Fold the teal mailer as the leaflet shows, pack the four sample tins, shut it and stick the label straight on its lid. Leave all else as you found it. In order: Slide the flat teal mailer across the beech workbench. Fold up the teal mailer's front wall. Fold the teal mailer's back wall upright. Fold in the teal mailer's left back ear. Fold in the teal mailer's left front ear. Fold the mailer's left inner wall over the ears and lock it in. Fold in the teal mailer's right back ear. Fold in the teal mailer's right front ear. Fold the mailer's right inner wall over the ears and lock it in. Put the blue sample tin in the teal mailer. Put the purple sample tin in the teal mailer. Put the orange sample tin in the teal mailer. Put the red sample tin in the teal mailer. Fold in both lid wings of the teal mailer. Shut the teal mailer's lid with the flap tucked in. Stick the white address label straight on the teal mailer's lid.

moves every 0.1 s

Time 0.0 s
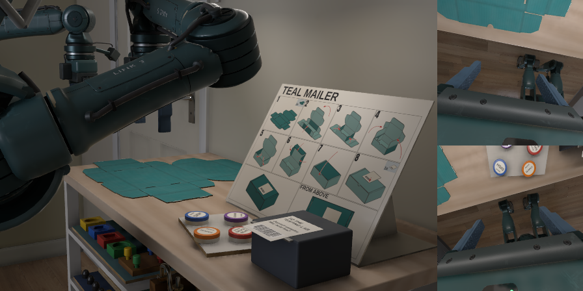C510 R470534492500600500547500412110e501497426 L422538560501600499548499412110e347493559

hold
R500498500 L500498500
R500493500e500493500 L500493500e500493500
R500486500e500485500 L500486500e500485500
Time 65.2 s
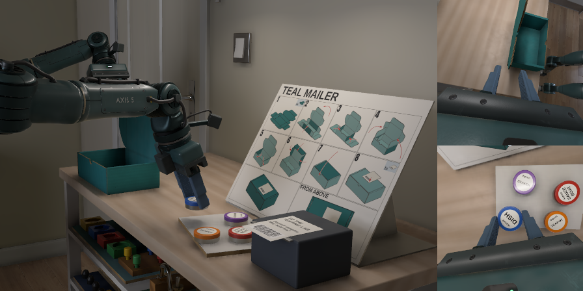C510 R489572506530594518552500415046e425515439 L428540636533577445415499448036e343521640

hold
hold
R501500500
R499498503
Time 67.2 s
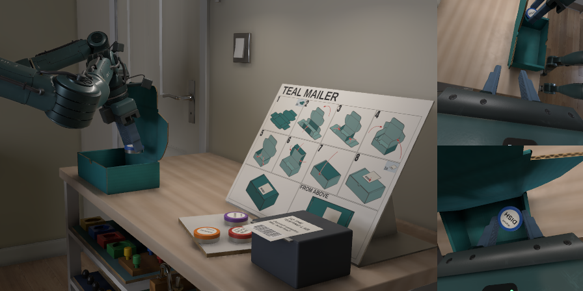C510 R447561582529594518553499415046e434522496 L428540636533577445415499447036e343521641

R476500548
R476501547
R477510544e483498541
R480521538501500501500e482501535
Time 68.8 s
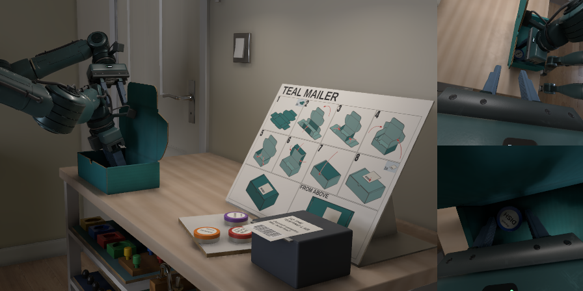C510 R434583606529594518553499415058e420529521 L428540636533577445415499447036e343521641

hold
R500487500
R500465500
R503455494
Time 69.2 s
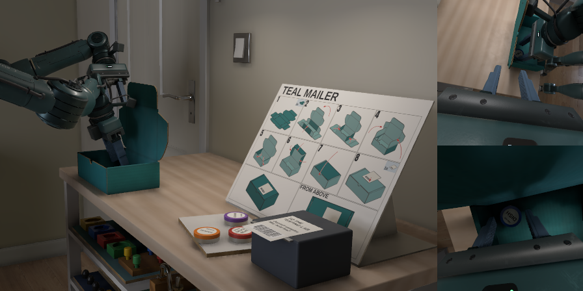C510 R434573606529594518553500415058e421526521 L428540636533577445415499447036e343521641

R509459481e518483483
R517473468500500500503
R522488459
R524498453500500500504
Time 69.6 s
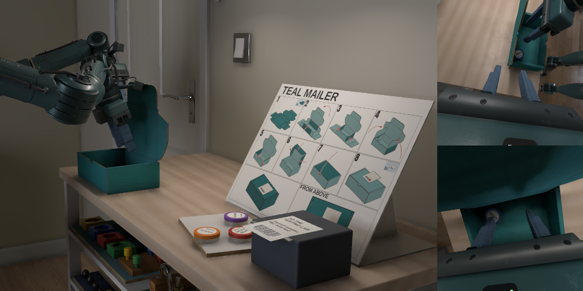C510 R442563591529594518553500415063e430522509 L428540636533577445415499447036e343521641

R524501452
R525501452
R525500453e508497453
R526500454500500500503e506494454
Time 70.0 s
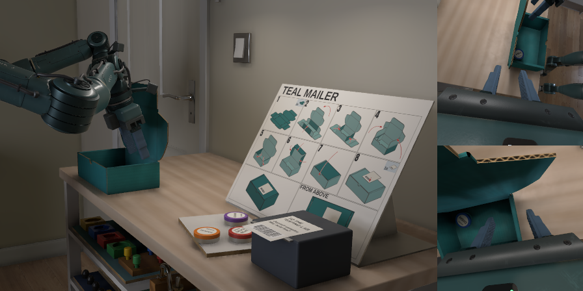C510 R453563570529594519554500416066e435523488 L428540636533577445415499447036e343521641

R528502455
R531504457
R534505459
R535505460
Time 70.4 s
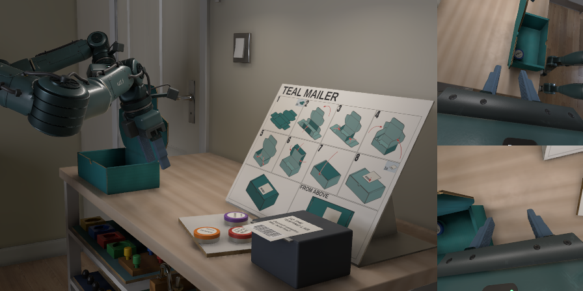C510 R467565552529594519554500416066e435521470 L428540636533577445415499447036e343521641

R535505460
R535505460
R535505460e495493476
R535506460e496492480
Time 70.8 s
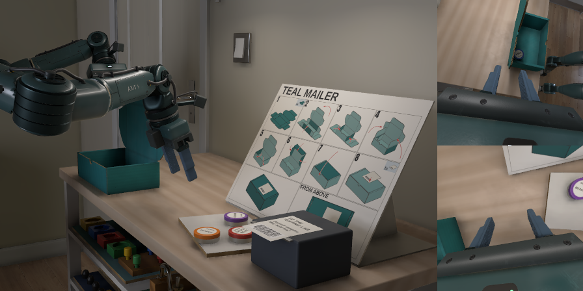C510 R483568534528594519554501416066e433519459 L428540636533577445415499447036e343521641

R536505460e496493483
R535505460
R535505460500500499500
R535505460
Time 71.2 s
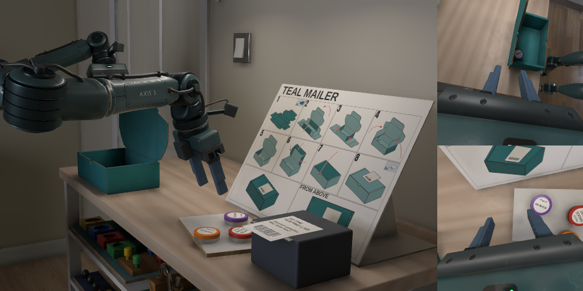C510 R499570517528594519554501416066e431517453 L428540636533577445415499447036e343521641

R535505460
R527504469
R512502486
R502500498
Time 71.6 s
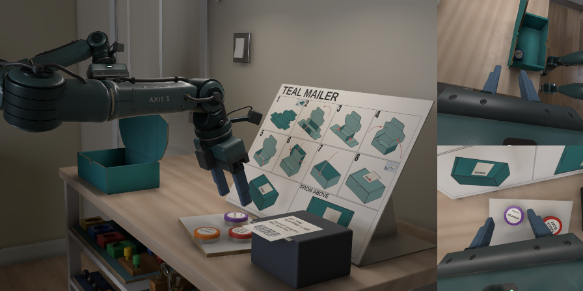C510 R508571507528594519554501416066e431517452 L428540636533577445415499447036e343521641

hold
hold
R501510498
R502520496499501500495
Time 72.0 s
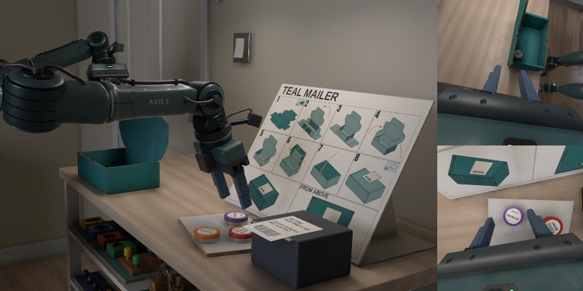C510 R508574506529594519554500416066e431517452 L428540636533577445415499447036e343521641

R502524497
R501521499500500500500
R500514499
hold
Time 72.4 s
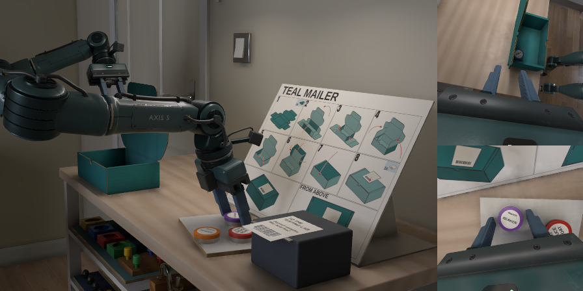C510 R509581506529594518553500415061e431520454 L428540636533577445415499447036e343521641

hold
R500500500500500500482
hold
hold
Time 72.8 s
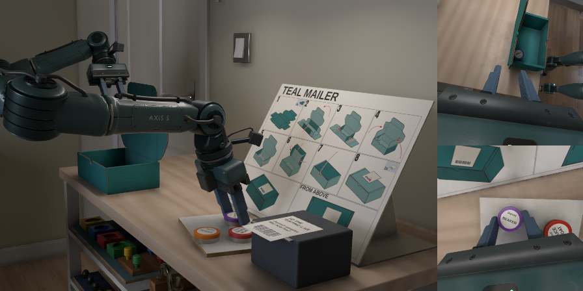C510 R509581506529594518553500415046e431520454 L428540636533577445415499447036e343521641

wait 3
R500498500
R500490500
R500480500
R500476500
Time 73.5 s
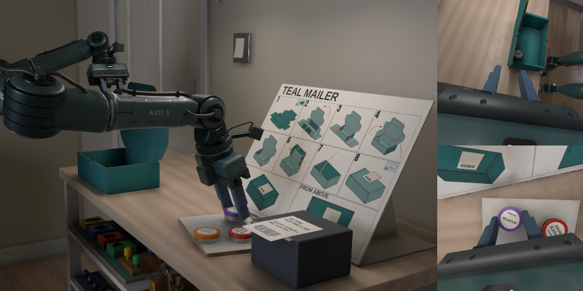C510 R509577506529594518553500415046e431519453 L428540636533577445415499447036e343521641

R500477500e501488495
R500486500
hold
hold
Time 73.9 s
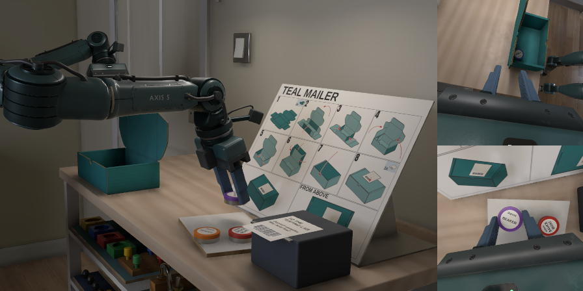C510 R509571506528594518553500415046e432516452 L428540636533577445415499447036e343521641

R500500500
R498498502
R489488514
R479478528
